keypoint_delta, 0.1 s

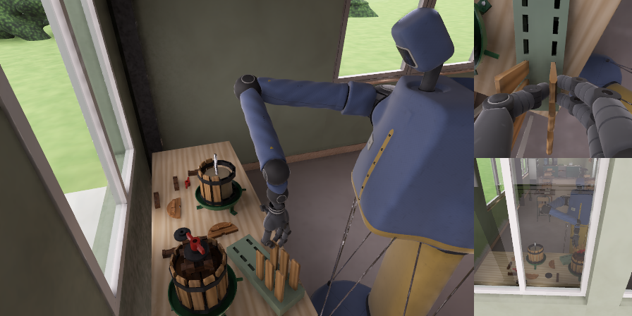R 125 887 743, 1 100 0, 81 0 58, 6, tips 0 -15 176, 15 13 178, -15 15 177. Base. Camera 1095, -2 54 84, 100 4 0

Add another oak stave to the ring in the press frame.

R501498500504500503494500496t500526486i500479490m500480492 B500500500
